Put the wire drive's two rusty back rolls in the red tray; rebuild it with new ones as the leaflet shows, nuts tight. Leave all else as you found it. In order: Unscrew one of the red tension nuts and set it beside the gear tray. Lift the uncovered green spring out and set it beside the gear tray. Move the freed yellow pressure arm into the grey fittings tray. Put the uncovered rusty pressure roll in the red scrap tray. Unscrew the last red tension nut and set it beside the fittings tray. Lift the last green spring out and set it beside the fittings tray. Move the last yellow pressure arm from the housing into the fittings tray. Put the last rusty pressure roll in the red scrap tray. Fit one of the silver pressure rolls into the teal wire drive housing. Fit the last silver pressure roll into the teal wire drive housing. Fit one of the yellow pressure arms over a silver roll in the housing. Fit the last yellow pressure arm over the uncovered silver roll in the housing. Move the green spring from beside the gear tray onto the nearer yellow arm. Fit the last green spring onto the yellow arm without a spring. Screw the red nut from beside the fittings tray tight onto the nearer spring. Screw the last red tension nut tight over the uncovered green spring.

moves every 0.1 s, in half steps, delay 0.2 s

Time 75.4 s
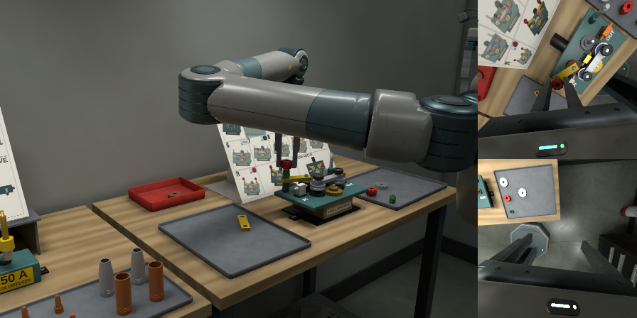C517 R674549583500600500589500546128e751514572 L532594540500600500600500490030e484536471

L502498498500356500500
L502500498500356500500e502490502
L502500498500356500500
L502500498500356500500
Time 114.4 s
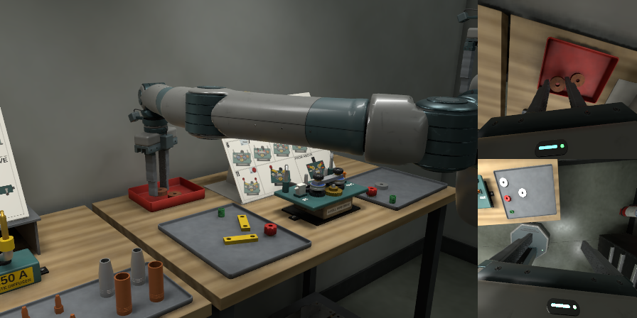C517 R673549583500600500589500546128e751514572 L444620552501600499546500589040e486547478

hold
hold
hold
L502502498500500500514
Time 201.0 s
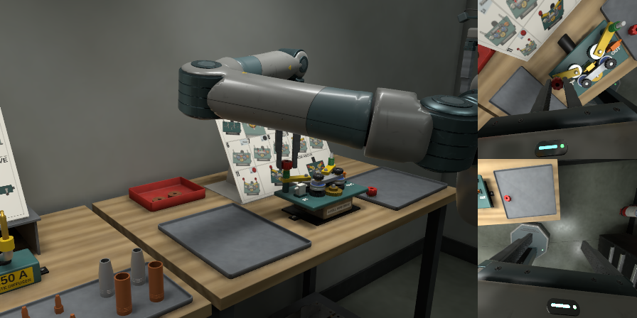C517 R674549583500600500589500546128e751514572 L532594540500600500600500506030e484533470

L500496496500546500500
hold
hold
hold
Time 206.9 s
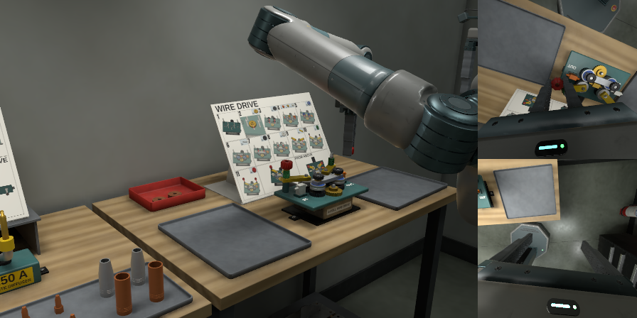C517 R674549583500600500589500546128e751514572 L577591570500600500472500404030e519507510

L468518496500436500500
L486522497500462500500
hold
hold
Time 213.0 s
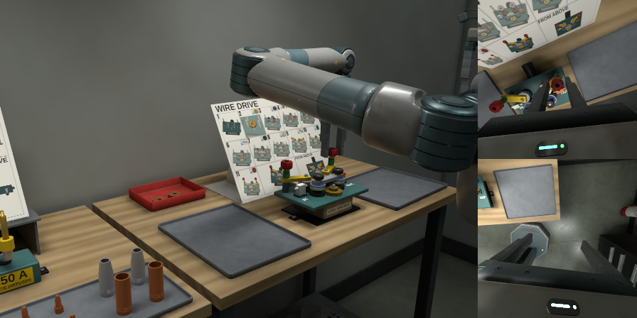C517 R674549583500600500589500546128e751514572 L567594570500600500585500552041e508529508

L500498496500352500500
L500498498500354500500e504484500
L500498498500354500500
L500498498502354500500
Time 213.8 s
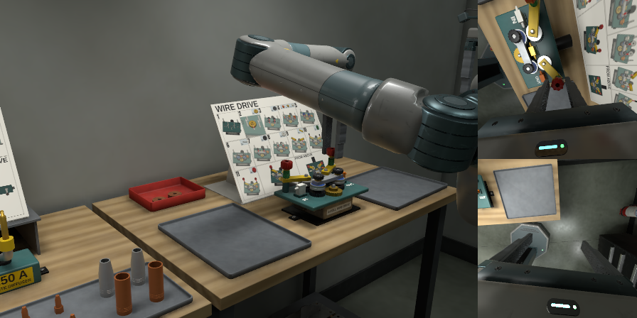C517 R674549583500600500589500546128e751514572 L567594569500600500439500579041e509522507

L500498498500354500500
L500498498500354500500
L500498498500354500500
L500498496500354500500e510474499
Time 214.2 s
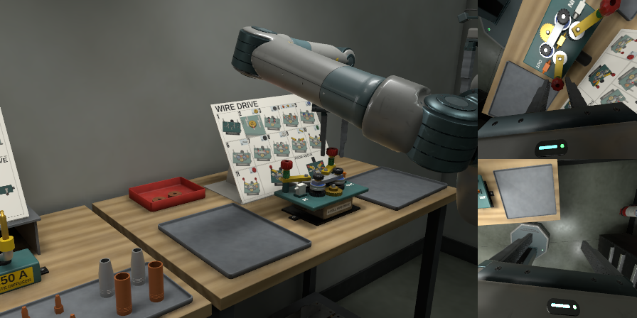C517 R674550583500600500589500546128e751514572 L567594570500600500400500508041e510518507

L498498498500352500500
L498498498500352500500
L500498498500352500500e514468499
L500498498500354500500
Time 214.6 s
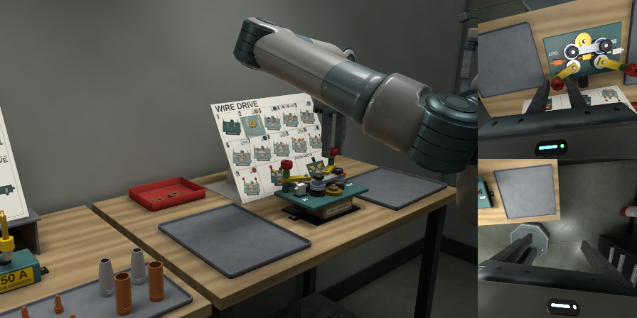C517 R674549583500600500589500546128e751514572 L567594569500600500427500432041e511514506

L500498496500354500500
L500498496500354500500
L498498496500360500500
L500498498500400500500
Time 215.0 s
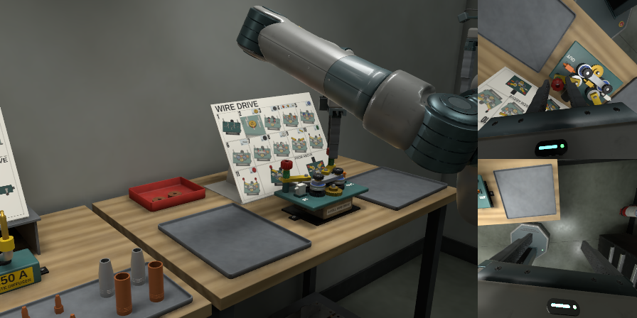C517 R674549583500600500589500546128e751514572 L567594569500600500502500400041e513508506

L498498498500444500500
L500498498
hold
hold
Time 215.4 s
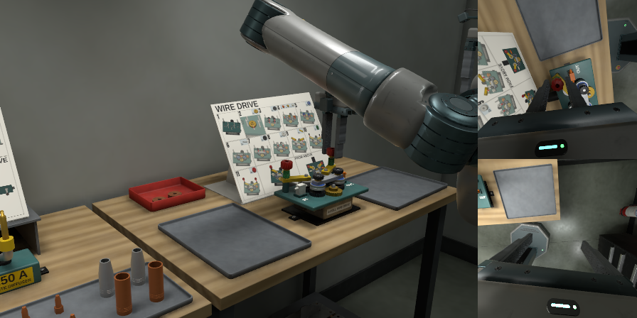C517 R674549583500600500589500546128e751514572 L567594570500600500553500415041e515504505

hold
L500496496
L500496496500500500460
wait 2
L500496496
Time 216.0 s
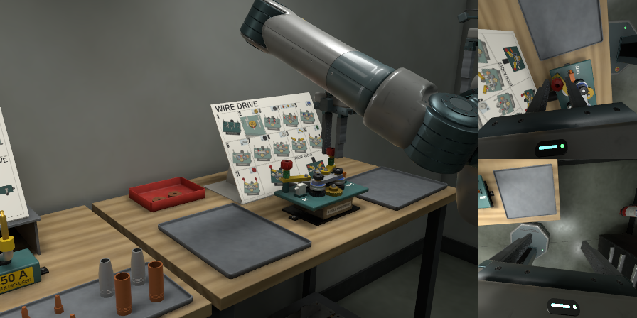C517 R674549583500600500589500546128e751514572 L567594569500600500554500416033e515504505

L500496496500508500500
L500496496500546500500e500508504
L500496496500590500500
L500496496500622500500
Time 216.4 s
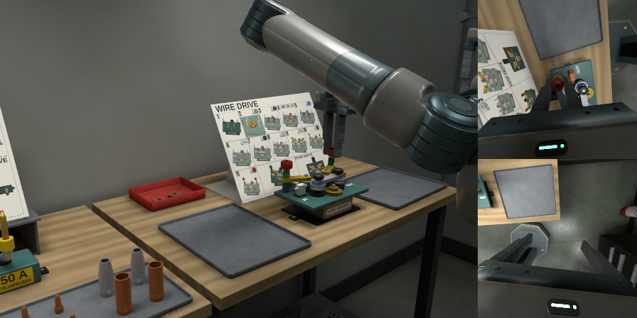C517 R674549583500600500589500546128e751514572 L567594570500600500553500415030e515504505

L500496496500636500500
L500496496500642500500
L500496496500644500500
L500496496500644500500e488532505
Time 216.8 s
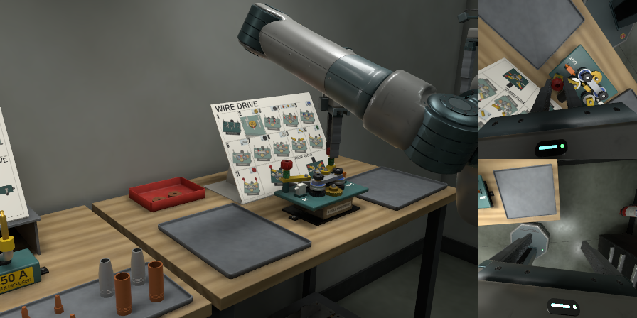C517 R674549583500600500589500546128e751514572 L567594569500600500498500400030e514508506

L500496496502644500500
L500496498502644500500
L500496498500644500500
L500496498500644500500
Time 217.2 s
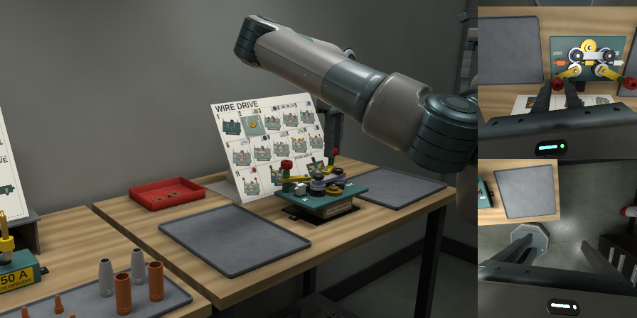C517 R674549583500600500589500546128e751514572 L567594569500600500426500433030e512513506

L500496498500646498500e494528504
L500496498500646498500
L500496498500646498500
L500496498500644498500
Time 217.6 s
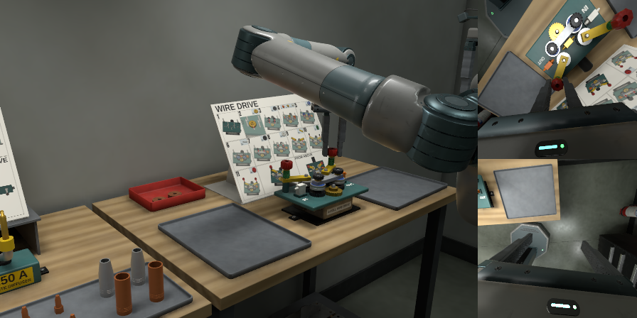C517 R674549583500600500589500546128e751514572 L567594569500600500400500509030e510518507

L502496498500644498500e496524504
L502494498500644498500
L502494498500644498500
L502494496500644498500
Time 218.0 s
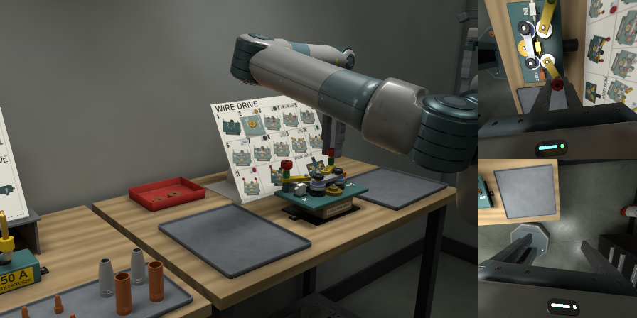C517 R674549583500600500589500546128e751514572 L567594569499600500439500579030e509522507

L502494496500644498500e498522504
L502494496500644498500
L502494496500646500500
L502494496500646500500
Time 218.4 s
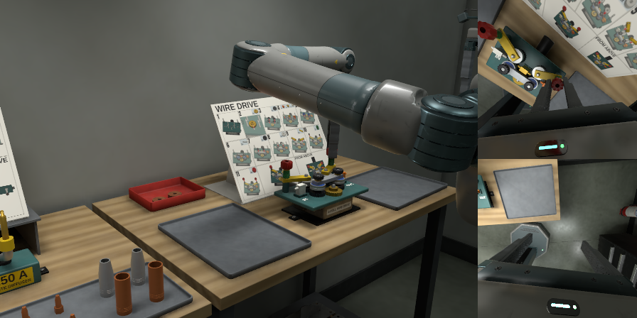C517 R674550583500600500589500546128e751514572 L567594569500600500516500599030e508526507

L502494496500646500500e500516504
L502494496500644500500
L502494496500644500500
L502494496500644500500
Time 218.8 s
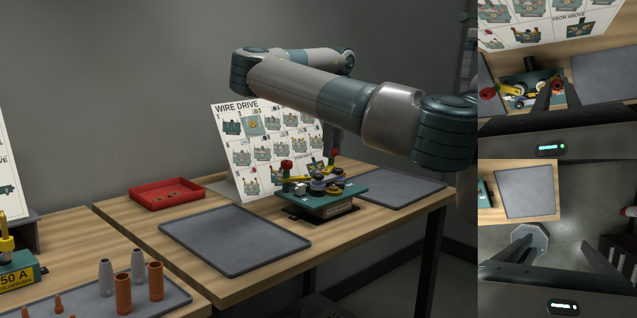C517 R674549583500600500589500546128e752514572 L567594570500600500583500555030e508529508

L500494494500638500500
L500494494500610500500e502508504
L500494494500576500514
L500494496500542500511
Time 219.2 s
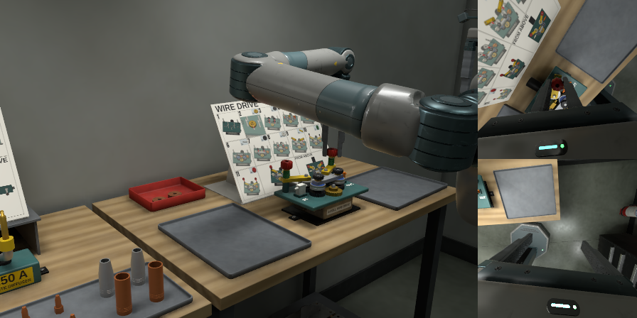C517 R674549583500600500589500546128e752514572 L567595570500600500597500478030e508532508

hold
hold
L500500498498494500500
L500500496498454500500
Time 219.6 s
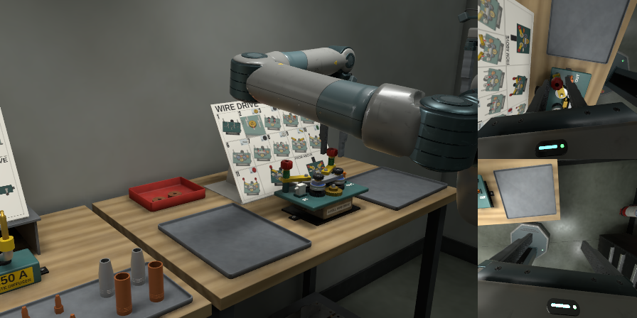C517 R674549582500600500589500546128e751514572 L567594569500600500585500447041e508532508

L500498496500408500500
L498498496500374500500
L498498496500360500500e502482498
L498498498500356500500
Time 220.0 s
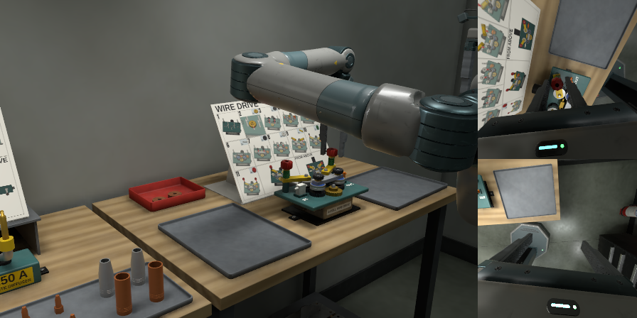C517 R674550583500600500589500546128e751514572 L567594569500600500594500465041e508531508

L500498498500354500500
L500498498500352500500
L500498498500352500500
L500498496500352500500
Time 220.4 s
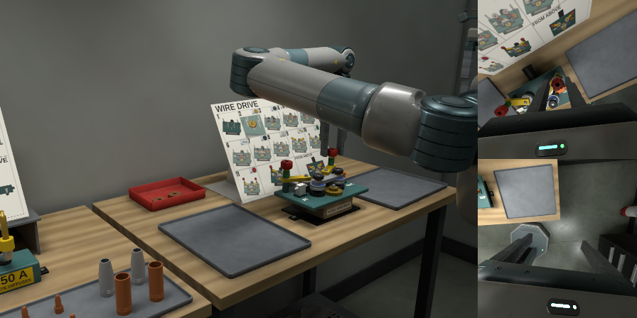C517 R674549583500600500589500546128e751514572 L567594569500600500590500543041e508529508

L500498496500354500500e504480500
L500498496500354500500
L500498498500354500500
L500498498500352500500
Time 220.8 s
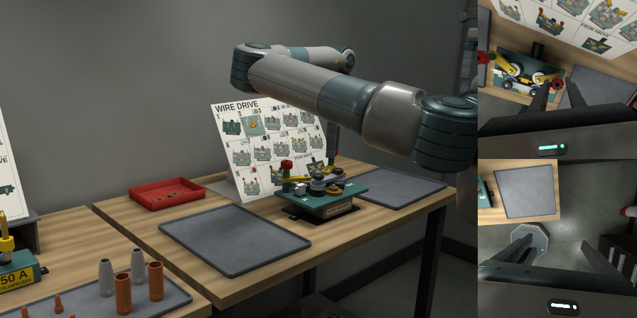C517 R674549583500600500589500546128e751514572 L567594569500600500528500596041e509526508

L498498498500352500500e506480500
L498498498500352500500
L500498496500354500500
L500496496500354500500
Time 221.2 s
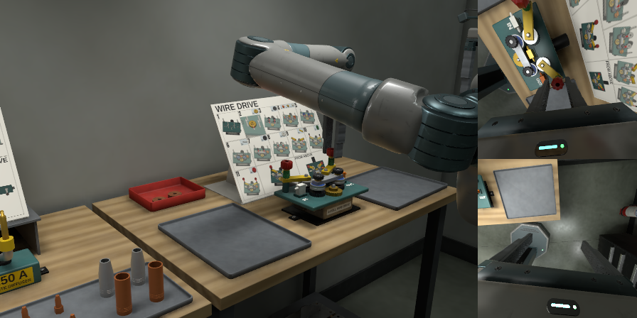C517 R674550583500600500589500546128e751514572 L567594569500600499448500585041e509523507

L500498496502354500500e508472498
L498498498500354500500
L500498498500352500500
L500498498500352500500
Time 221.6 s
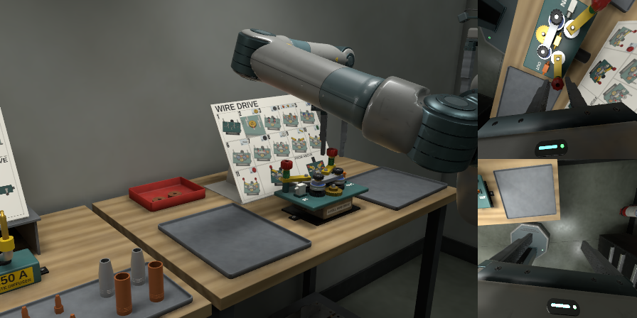C517 R674549583500600500589500546128e751514572 L567594569500600499402500519041e510519507

L500498498500352502500
L500498496500354500500e514470501
L500498496500354500500
L500496498500354500500
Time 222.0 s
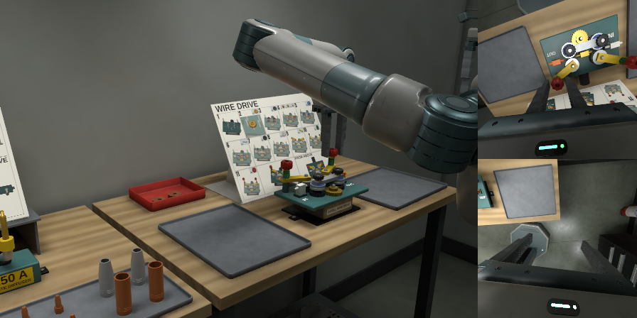C517 R674549583500600500589500546128e751514572 L567594569500600500421500439041e511514506

L498498498500354500500
L498498498500352500500
L498498498500360500500
L500498496500400500500e516474501
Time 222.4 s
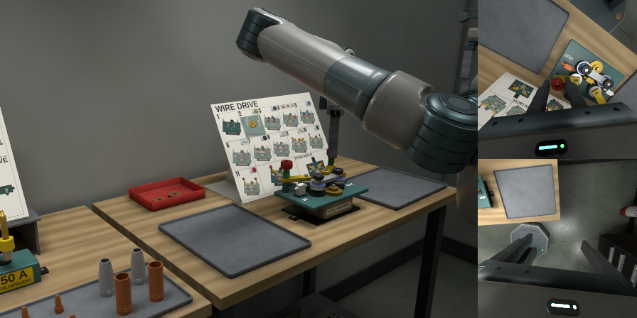C517 R674549583500600500589500546128e751514572 L567594569500600500491500400041e513508506

L500498496500444500500
hold
hold
hold
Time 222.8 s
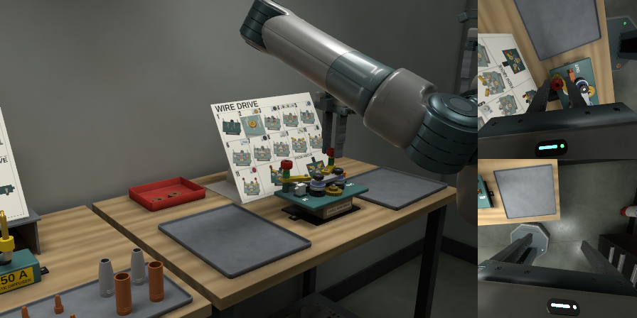C517 R674549583500600500589500546128e751514572 L567594569500600500551500414041e515504505

hold
L500498498500500500460
hold
L500498496
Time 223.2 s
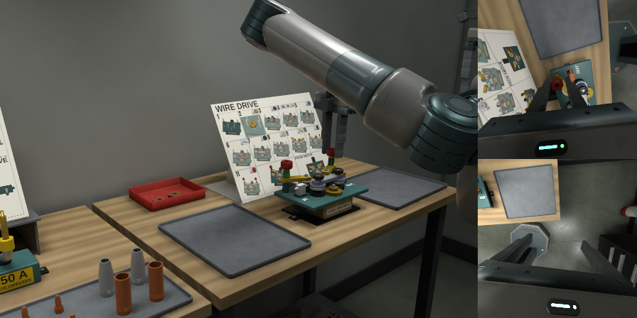C517 R674549583500600500589500546128e751514572 L567594569500600500554500416041e516503505

hold
L500498496500526500500
L500498496500568500500
L500498496500608500500
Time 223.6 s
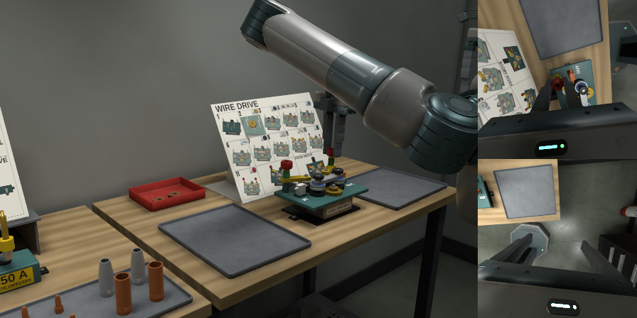C517 R674549583500600500589500546128e751514572 L567594569500600500554500416030e516503505

L500498496500632500500
L500498496500642500500
L500498496500644500500
L500498496500644500500e490530505
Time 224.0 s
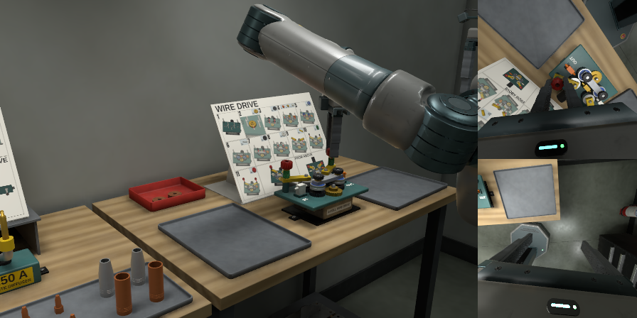C517 R674549583500600500589500546128e751514572 L567594569500600500498500400030e514507505

L500498496500644500500
L500498496500644500500
L500498496500644500500
L500498496500644500500
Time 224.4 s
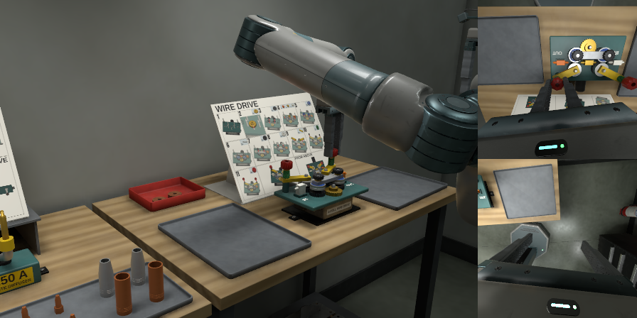C517 R674549583500600500589500546128e751514572 L567594569500600500426500433030e512512506

L500498496500644500500
L500498498500644500500e494526504
L500498498500646500500
L500498496500646500500
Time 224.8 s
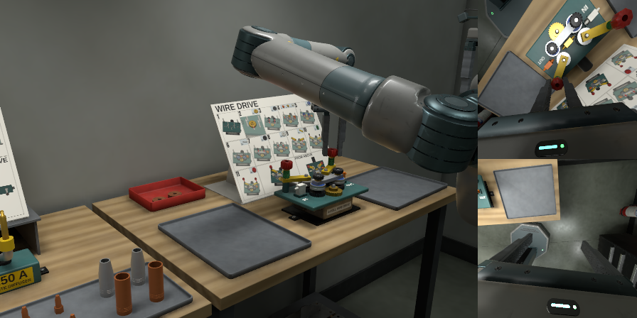C517 R674549583500600500589500546128e751514572 L567594569500600500400500509030e510518507

L500498496500644498500
L500496496500644498500
L500496496500644498500e498520504
L502496496500644500500
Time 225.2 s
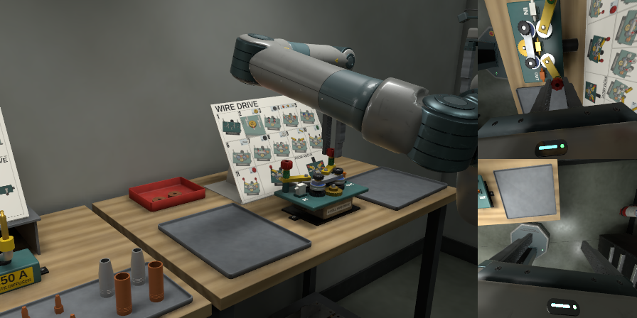C517 R674549583500600500589500546128e751514572 L567594569500600500439500579030e509522507

L502496496500644500500
L502496496500644500500
L502496496500646500500
L502496496500646500500e500522506
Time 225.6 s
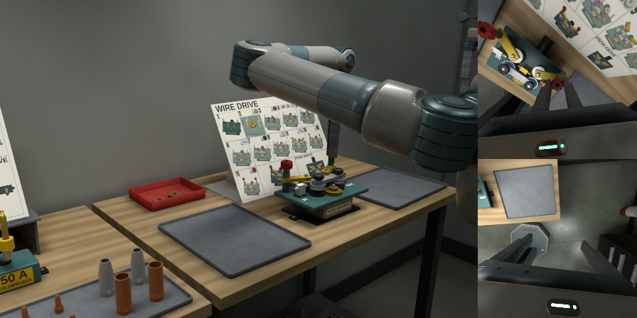C517 R674549583500600500589500546128e751514572 L567594569500600500516500599030e509525507

L500496496500646500500
L500496496500644500500
L500496496500644500500e500516504
L500496496500644500500
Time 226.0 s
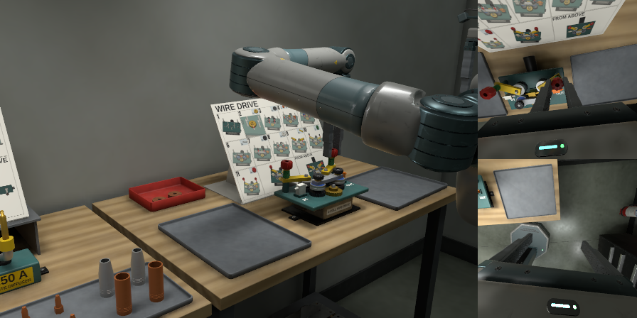C517 R674549583500600500589500546128e751514572 L567594570500600500583500555030e508529508

L500496496500644500500
L500496496500626500500
L500496496500594500500
L500496496500556500514
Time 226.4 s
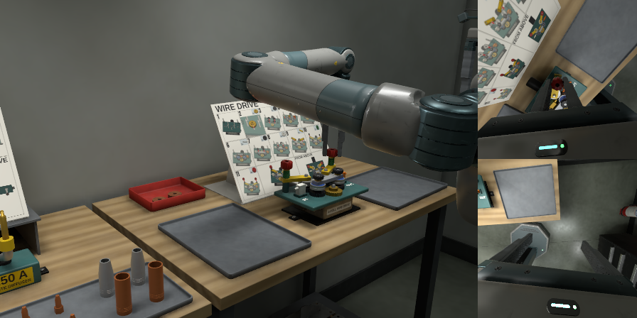C517 R674549583500600500589500546128e752514572 L567594570500600500595500469030e508532508

L500496496500528500511
hold
hold
L500498498500476500500e502492500
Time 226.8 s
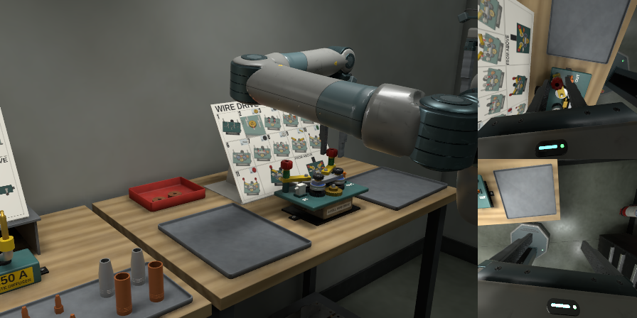C517 R674549583500600500589500546128e752514572 L567594569500600500585500447041e508533508

L500498498500430500500
L500498498500390500500
L500498496500366500500
L498498496500356500500
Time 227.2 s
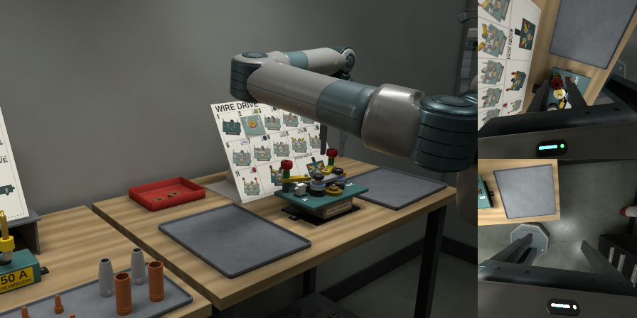C517 R674550583500600500589500546128e751514572 L567594569500600500594500465041e508532508

L498498498500354500500e502486500
L498498498500354500500
L500498498500354500500
L500498496500352500500e502484498
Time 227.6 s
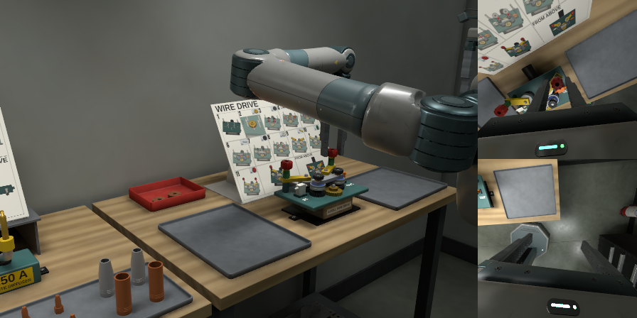C517 R674549583500600500589500546128e751514572 L567594569500600500590500543041e508530508

L500498496500352500500
L500498496500352500500
L500498498502354500500e504478498
L500498498502354500500
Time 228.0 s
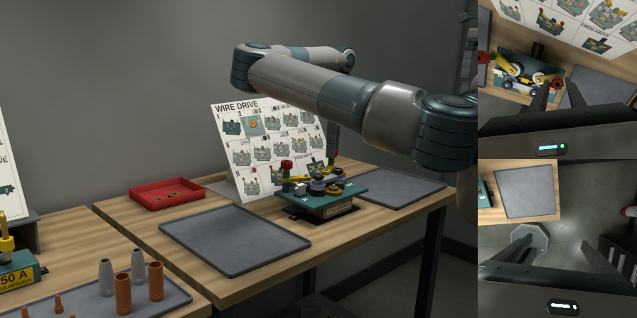C517 R674550583500600500589500546128e751514572 L567594569500600499528501596041e509527508

L500498498500354500500
L500498496500354498500
L500498498500352500500e504480498
L498498498500352500500
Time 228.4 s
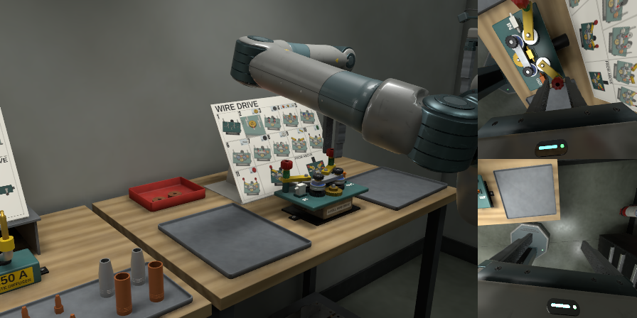C517 R674549583500600500589500546128e751514572 L567594569500600500448500585041e509523507

L500498498500352500500
L500498496500354500500e508474498
L500498496500354500500
L500498498500354500500
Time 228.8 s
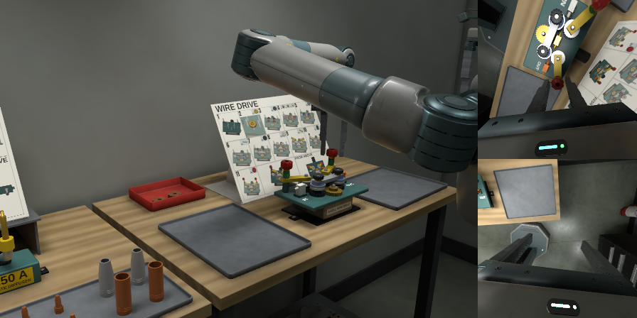C517 R674549583500600500589500546128e751514572 L567594569500600499402500518041e510519507

L500498496500354500500
L498498498500352502500
L498498496500352502500e512470499
L500498498500352500500
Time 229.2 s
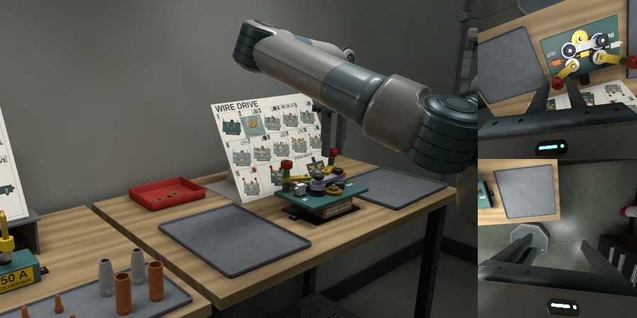C517 R674549583500600500589500546128e751514572 L567594569500600500420500440041e511515506

L500498498500354500500
L500498498500354500500e516466499
L498498496500354500500
L500498498500378500500
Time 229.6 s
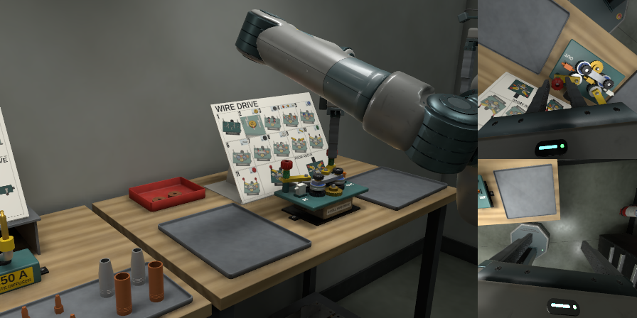C517 R674549583500600500589500546128e751514572 L567594569500600500492500400041e513510506

L500498496500422500500
hold
hold
hold
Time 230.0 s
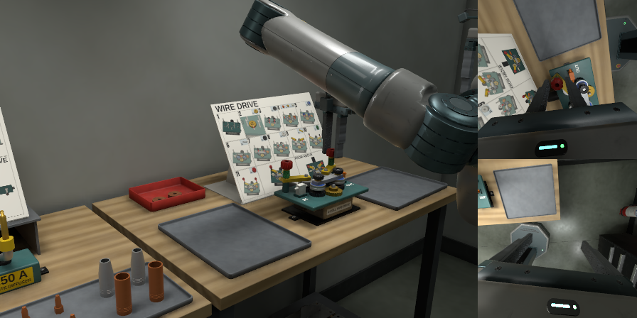C517 R674549583500600500589500546128e751514572 L567594569500600500552500414041e515505505

hold
L500498498500500500460
hold
hold
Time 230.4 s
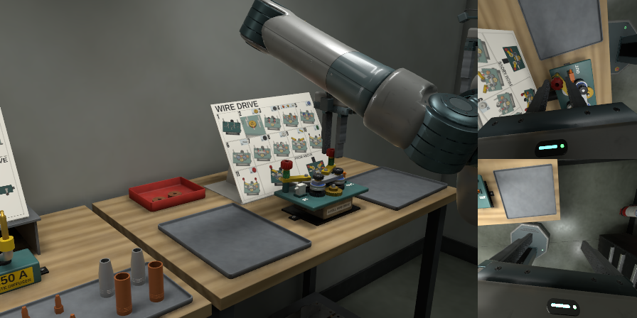C517 R674549583500600500589500546128e751514572 L567594569500600500554500416041e515504505

hold
L500498496500508500500
L500498496500546500500
L500498496500590500500
L500498496500624500500
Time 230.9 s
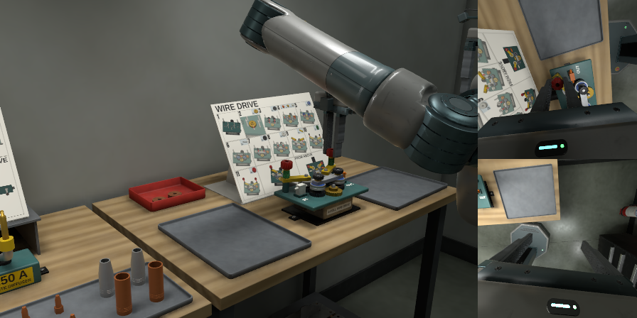C517 R674549583500600500589500546128e751514572 L567594569500600500553500415030e515504505

L500498496500640500500
L500498496500644500500e488534505
L500498496500646500500
L500498496500646500500
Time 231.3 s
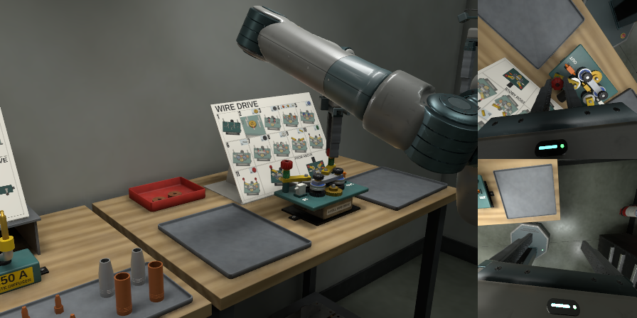C517 R674549583500600500589500546128e751514572 L567594569500600500497500400030e513509506

L500498496500646500500
L500498496500646500500
L500498496500646500500e494528506
L500498496500646500500
